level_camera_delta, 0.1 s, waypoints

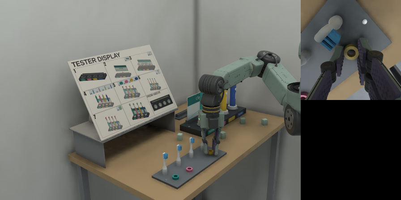R 198 558 1085, 0 100 0, 100 0 4, 20. Base. Camera 1442, -1 31 95, 100 4 0

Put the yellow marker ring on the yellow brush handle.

R540459523500500500480 B500500500
